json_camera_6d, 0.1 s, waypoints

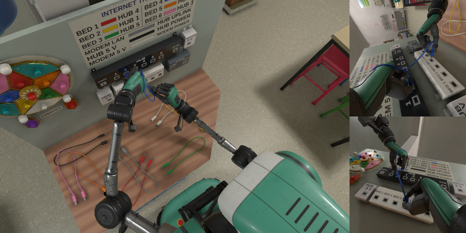R -101 -118 994, -91 -38 13, 8 -47 -88, 0, tips 15 36 124, 16 58 126, 7 45 63, -11 43 56, -22 42 51. L -172 -148 856, -50 -52 69, -85 45 -28, 2, tips 16 -35 124, 16 -60 125, 7 -45 63, -10 -42 56, -22 -42 51. Base. Camera 1099, 9 -39 -92
{"right": {"position": [-0.101, -0.118, 0.994], "rotation": [-0.398, 0.793, -0.461, 0.075, -0.473, -0.878], "gripper": 0.000, "thumb": [0.015, 0.036, 0.124], "index": [0.016, 0.058, 0.126], "middle": [0.007, 0.045, 0.063], "ring": [-0.011, 0.043, 0.056], "little": [-0.022, 0.042, 0.051]}, "left": {"position": [-0.172, -0.148, 0.856], "rotation": [0.167, 0.725, 0.668, -0.847, 0.452, -0.278], "gripper": 0.002, "thumb": [0.016, -0.035, 0.124], "index": [0.016, -0.060, 0.125], "middle": [0.007, -0.045, 0.063], "ring": [-0.010, -0.042, 0.056], "little": [-0.022, -0.042, 0.051]}, "base": [0.000, 0.000, 0.000]}

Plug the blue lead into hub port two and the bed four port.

{"right": {"position": [-0.101, -0.118, 0.994], "rotation": [-0.388, 0.800, -0.458, 0.082, -0.465, -0.882], "gripper": 0.000, "thumb": [0.017, 0.051, 0.119], "index": [0.018, 0.043, 0.120], "middle": [0.007, 0.045, 0.063], "ring": [-0.011, 0.044, 0.055], "little": [-0.021, 0.041, 0.051]}, "left": {"position": [-0.178, -0.154, 0.858], "rotation": [0.168, 0.725, 0.668, -0.847, 0.454, -0.279], "gripper": 0.000, "thumb": [0.021, -0.076, 0.101], "index": [0.024, -0.019, 0.101], "middle": [0.007, -0.045, 0.063], "ring": [-0.010, -0.043, 0.056], "little": [-0.021, -0.041, 0.052]}, "base": [0.000, -0.001, 0.001]}
